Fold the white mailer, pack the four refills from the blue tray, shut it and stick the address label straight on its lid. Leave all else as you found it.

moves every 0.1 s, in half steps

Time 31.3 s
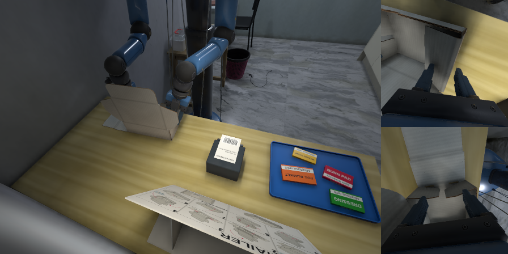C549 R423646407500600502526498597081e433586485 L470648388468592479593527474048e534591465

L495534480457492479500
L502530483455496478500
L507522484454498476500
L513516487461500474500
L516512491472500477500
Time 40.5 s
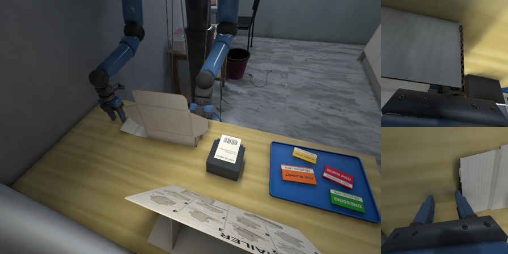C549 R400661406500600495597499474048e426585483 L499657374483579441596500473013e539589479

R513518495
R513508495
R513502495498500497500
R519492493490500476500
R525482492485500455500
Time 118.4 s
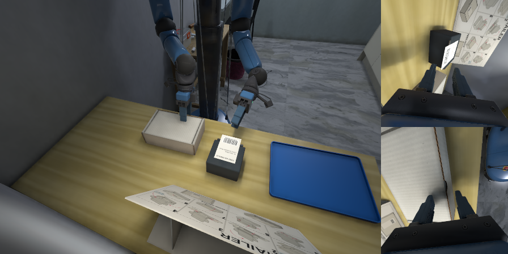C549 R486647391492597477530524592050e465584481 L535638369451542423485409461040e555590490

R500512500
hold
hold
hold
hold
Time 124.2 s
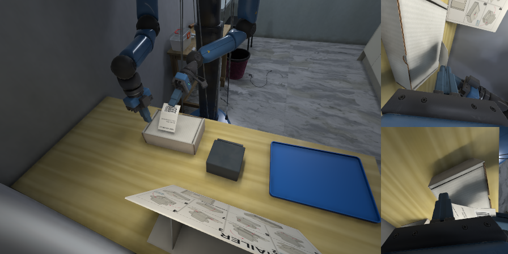C549 R448634377511599491556501583000e449574462 L472627389456542421486409460000e561591483

L497520502501500502500
L501510502
hold
hold
hold
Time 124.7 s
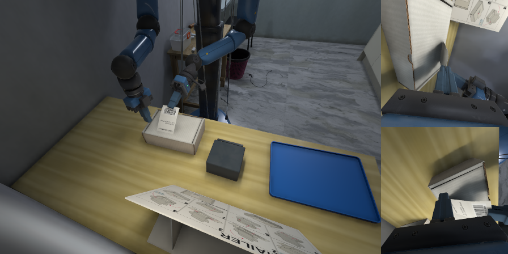C549 R449634377511599491556501583000e449574462 L471630390456542421487409460000e561591483

R512500486 L502514508
R528500472 L506528515
R546500471 L506534515
R559504477 L503534510
R558510480 L501530502
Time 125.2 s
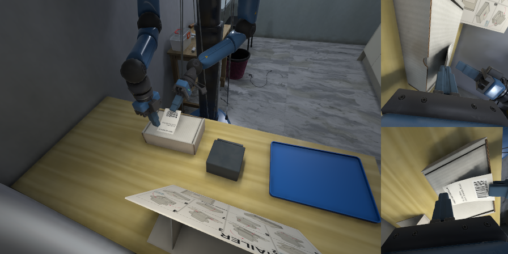C549 R459635371511599491556501583000e453570456 L472638393456542421487409460000e561591483

R553514483 L500524496
R539520487 L497516490
R524524490 L497510490
R511526496
R503526501 L499500498
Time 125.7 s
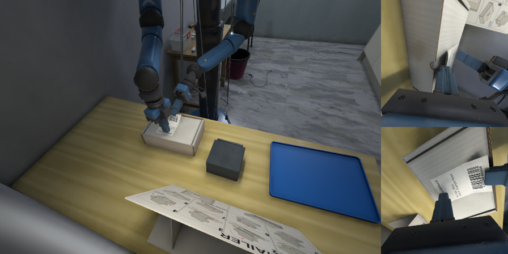C549 R467642368511599491556501583000e457566452 L472641391456542421487409460000e559591481

R501524502
R500518500
R500510500
hold
hold
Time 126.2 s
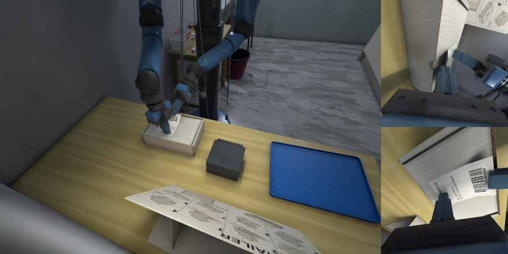C549 R467644368511599491556502583000e457565450 L471641391456542421487409460000e559591481

L500498500500500500514
L500496500
L500494500
L500494500
hold
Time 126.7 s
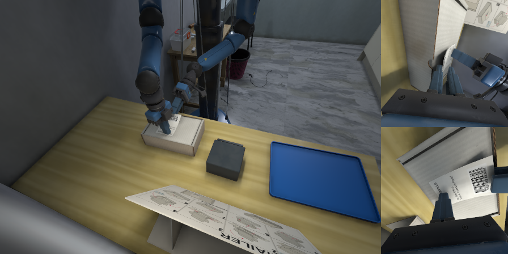C549 R467644368511599491556502583000e457565450 L472640391456541421487409460014e559591482

L500498500
L503496510
R499506503 L510492522
R502494508 L529490525
R507482519 L548488518
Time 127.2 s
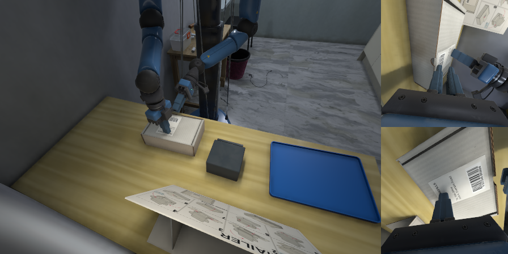C549 R467643369511599491556501583000e457566452 L476638395456542421487409460014e564590485

R513486539 L576484507
R518500554 L593480496
R513512541 L589476489
R504518514 L580476486
R500518500 L563480484
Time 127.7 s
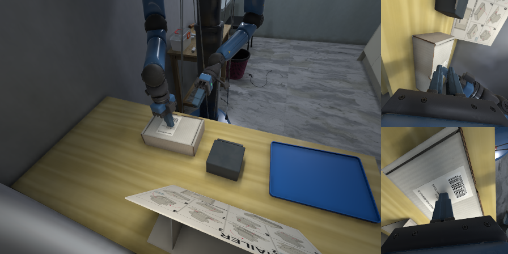C549 R470644378511599491556502583000e458575462 L497633394455541421487409460014e573587499

R498512497 L531490489
R499504503 L506498494
R502490508
R507482524
R515488545
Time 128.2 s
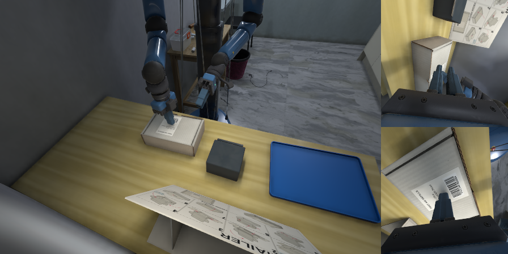C549 R471642380511599491556501583000e458577465 L501632393456541421487409460014e573587502

R519506552
R511518531
R502520508
R499512498
hold
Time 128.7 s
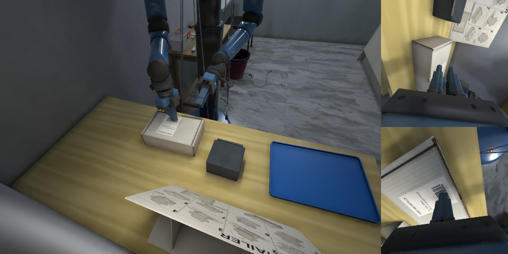C549 R473645387511599491556502583000e459580472 L501631393456541420487409460014e573587502

hold
hold
hold
R499480498500498500540 L499500498500500500540
R494454501500498500540 L502498499500500500540
R467444515499500498540 L515490505500500500540
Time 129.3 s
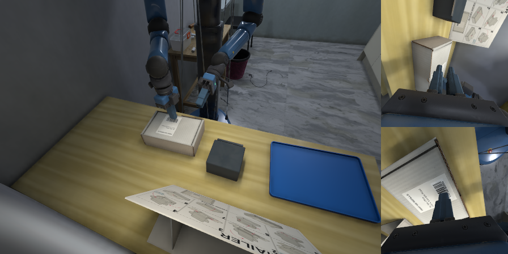C549 R473640387511599491555502583000e459581472 L501631393456541420487409460020e573587502

R437450535502500499540 L529482511500500500540
R426452544500500500540 L533476513
R424454545500500500535 L531478514
R428458540 L529480511
R438462532 L527482507
